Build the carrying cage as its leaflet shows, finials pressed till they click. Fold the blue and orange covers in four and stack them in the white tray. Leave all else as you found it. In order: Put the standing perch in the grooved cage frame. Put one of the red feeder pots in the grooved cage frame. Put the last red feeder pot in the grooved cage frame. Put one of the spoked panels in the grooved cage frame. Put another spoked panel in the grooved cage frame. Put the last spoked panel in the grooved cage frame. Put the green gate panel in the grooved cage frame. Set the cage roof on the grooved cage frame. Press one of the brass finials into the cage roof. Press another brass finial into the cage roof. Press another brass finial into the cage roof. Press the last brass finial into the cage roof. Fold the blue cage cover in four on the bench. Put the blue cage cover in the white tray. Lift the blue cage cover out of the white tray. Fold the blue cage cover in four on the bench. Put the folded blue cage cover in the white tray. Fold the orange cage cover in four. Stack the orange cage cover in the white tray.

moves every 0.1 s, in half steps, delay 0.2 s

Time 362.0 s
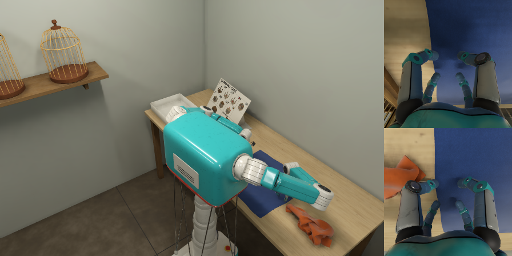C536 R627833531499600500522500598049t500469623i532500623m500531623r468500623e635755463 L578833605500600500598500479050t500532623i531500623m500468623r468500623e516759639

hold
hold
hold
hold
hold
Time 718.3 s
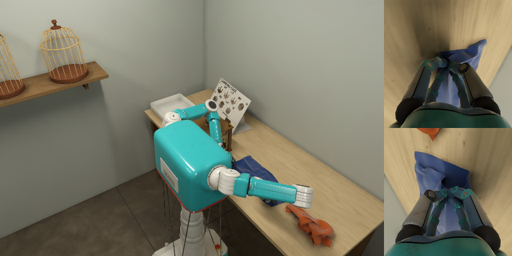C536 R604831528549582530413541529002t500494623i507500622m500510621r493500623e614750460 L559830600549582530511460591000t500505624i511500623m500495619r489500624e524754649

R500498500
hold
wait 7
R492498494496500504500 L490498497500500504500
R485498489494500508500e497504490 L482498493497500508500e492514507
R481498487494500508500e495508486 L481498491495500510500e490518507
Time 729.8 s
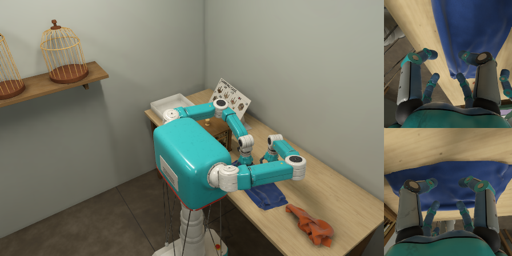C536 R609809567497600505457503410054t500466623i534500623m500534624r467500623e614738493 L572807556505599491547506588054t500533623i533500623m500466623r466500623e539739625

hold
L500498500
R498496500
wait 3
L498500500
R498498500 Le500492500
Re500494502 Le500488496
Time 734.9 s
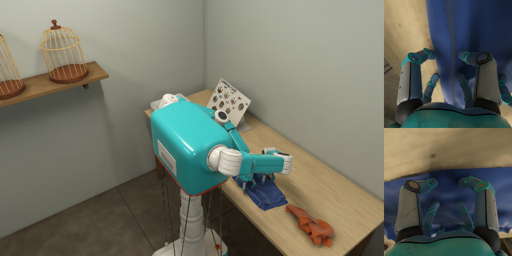C536 R606836568500600500456500410054t500466623i534500623m500534624r467500623e603743506 L574835553500600500534500594054t500533623i533500623m500466623r466500623e535746604

L498506500
hold
L498504500
Rr499500500
L498502500r498500501
R498502498 Lt500501500
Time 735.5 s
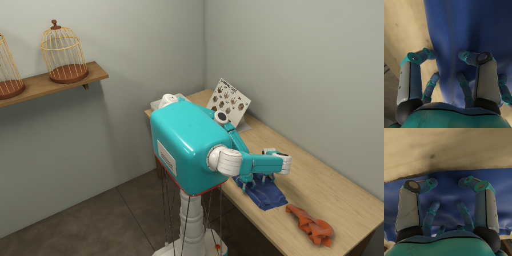C536 R606837568500600500456500410054t500466623i534500623m500534623r466500623e602744507 L574836553501600500534499594054t500533623i534500623m500466623r467500623e535746603

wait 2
Rt500503500i498500500m500498500r502500500 Lt500498500i498500500m500503500r501500500
Rt500505500i495500500m500495500r505500500 Lt500496500i495500500m500505500r504500500
R498504498t500505500 L500504500t500495500
Rt500505500i495500500r505500500 L500504502t500495500i495500500m500505500
R496504498t500505500i495500500m500496500r505500500 L500502502t500495500i495500500m500505500r504500500
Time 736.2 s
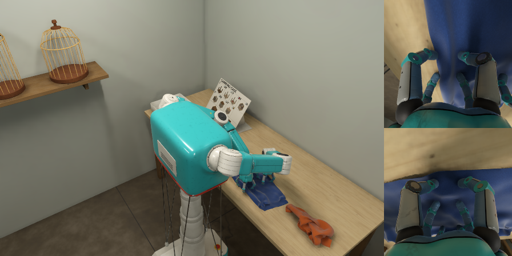C536 R606837568500600500456500410047t500470623i531500623m500531623r469500623e603743506 L574836553501600500534499594048t500531623i531500623m500469623r468500623e535746603

Rt500505500i495500500m500496500 Lt500495500m500505500
Rt500505500i495500500m500496500r505500500 L502504502t500495500i495500500m500505500r504500500
R498504496t500506500i495500500m500496500r505500500 Lt500495500i495500500m500505500r504500500
R496504496t500506500i495500500m500496500r505500500 Lt500495500i495500500m500505500
Rt500506500i495500500m500496500r505500500 L500504500t500495500i495500500m500505500r504500501
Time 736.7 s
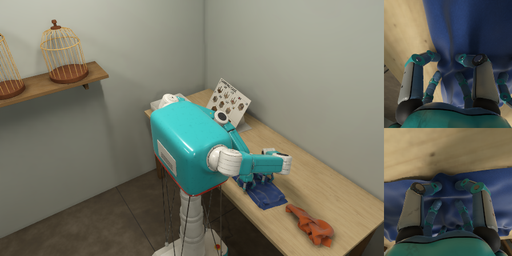C536 R605837567500600500456500410037t500477624i525500623m500528623r473500623e603743506 L575836554501600501534499594037t500526623i526500623m500476623r472500623e535746603

Rt500506499i495500500m500496500r505500500 L502502500t500500499i495500500m500505500r504500501
R496504496t500506499i495500500m500496500r506500500 Lt500501500i495500500m500505500r504500500
Rt500506500i495500500m500495500r506500500 L500504500i495500500m500505500r505500500
R496504496i495500500r506500500 L500504502i494500500m500506500r505500500
Rt500505500i494500500m500495500r506500499 Lm500506500r505500500
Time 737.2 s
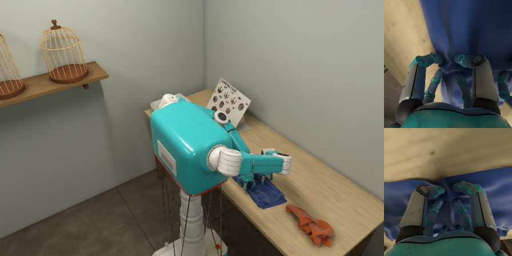C536 R605837567500600501456501410024t500485623i520500623m500523623r478500624e603743506 L575835554501600500534499594029t500524623i520500623m500482623r476500623e535746603

R498504494t500505500i494500500m500495500r507500499 L500504502i494500500m500506500r506500500
R498504494t500505500i494500500m500495500 L502504504i494500500m500506499
R496506496t500506500i494500500m500494500r506500500 Li494500500m500507499r506500500
R494506496t500506499i493500499m500494499r506500499 Li494500499m500507499r506500499
R494506496t500506499i498500499m500493499r507500499 L500504504i493500499m500507499r506500499
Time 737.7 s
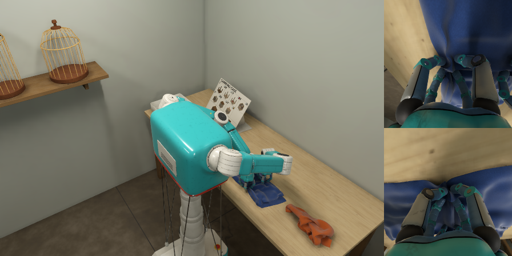C536 R605836567500600501456501410013t500492624i515500624m500518624r484500624e603743506 L576835554501600500534500594024t500524623i514500624m500488624r481500624e535746603

R496506496t500502499m500493499r508500499 Li498500499m500504499r506500499
Rm500498499 Lm500502499r506500500
R498504496t500509495i487500494m500488494r512500494 L500504502r506500500
Rt500517490i475500486m500477487r523500485 Lt500497499i495500498m500506497r504500498
Rt500524483i467500476m500468478r532500475 Lt500488495i483500491m500519489r516500491
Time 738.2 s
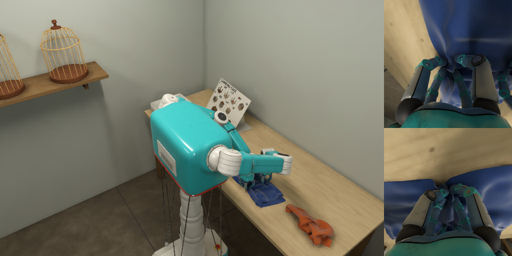C536 R604836567500600501456501410009t500493624i513500624m500516624r487500625e603743505 L576835554501600500534500594023t500525623i513500624m500489625r485500624e535746603

Ri468500476m500469478r532500475 Lt500480491i473500482m500529480r526500482
Rm500472479 L498502502t500479489i469500477m500533474r529500478
Rt500523483
hold
Lt500488493
hold
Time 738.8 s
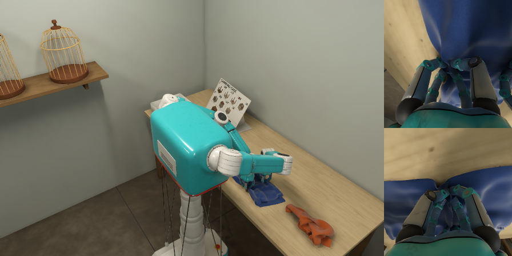C536 R604836567500600501456501410003t500495623i511500623m500512622r488500624e603743505 L576835554501600500534500594009t500514619i509500622m500492623r490500622e535746603

R498500498 L498498502
R498496498 L498494502
R500484498 L498482500r527500480
R500472498 L498470498
R498458498 L498458498m500532475
R498450498 L498450498i470500478r528500480
R500442502 L498442500
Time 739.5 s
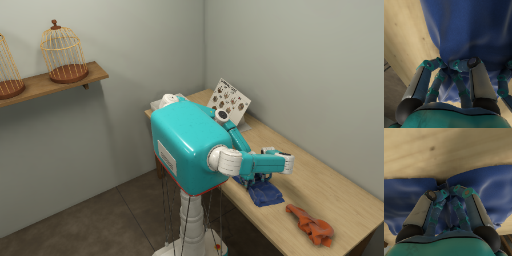C536 R604831566500600500456500410003t500495623i511500623m500511622r488500624e605740504 L576830554500600500534499594006t500511618i509500622m500492623r490500621e537743605

R500436500 L498438500i470500477
R498432500 L500434500t500490495r528500479
R498434498 L498434498m500533474
R498436500 L498434498i469500477
R498434500 L498434498t500490494
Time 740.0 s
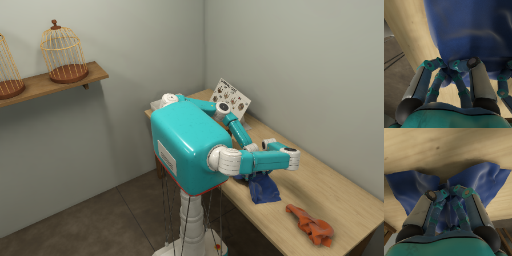C536 R604815566500600500456500410003t500495623i511500623m500511622r488500624e609730501 L576814554500600500534499594005t500511618i509500623m500492624r490500622e539732611

R498434500 L498434498i469500476r529500478
R498434500 L498434498
R498434498 L498434498
R498434500 L500434498m500534473
R498434500 L498436500
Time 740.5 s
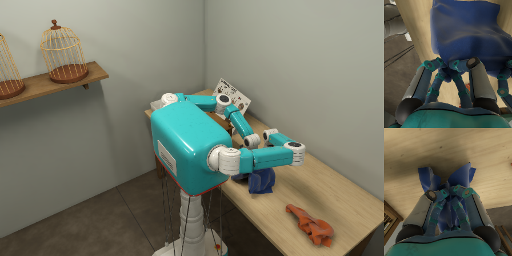C536 R604798567500600500456500410003t500495623i511500623m500511622r488500624e612720498 L576797554500600501534499594005t500511618i509500623m500492624r490500622e541722614

R498434500 L498434500
R496434498 L498434500
R496434498498498500500 L498434498
R498438500 L498438498498502502500
R498444500e498462498 L498442500
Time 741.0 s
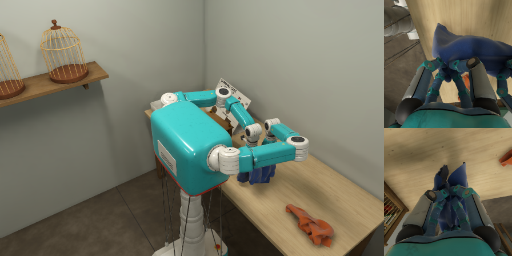C536 R604781567500600500456500410003t500495623i511500623m500511622r488500624e613710497 L576780554500600501534499594005t500511618i509500623m500492624r490500622e541712616

R498452500e500468496 L498452500500500500500
R498460498 L498460498
R498472498 L500472498
R498486498 L498486500
R500488502 L500490500
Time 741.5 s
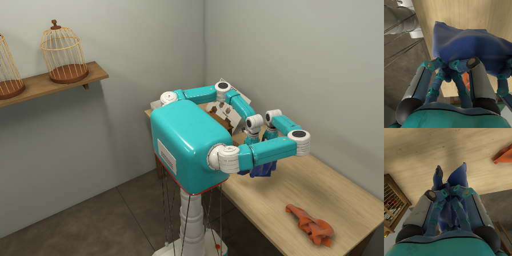C536 R604770566500600499456500410003t500495623i511500623m500511622r488500624e613703496 L576769554500600500534500594005t500510618i509500623m500492624r490500622e541705617

R498494500 Li468500476
L498496498
Lt500489494
Li468500475
hold
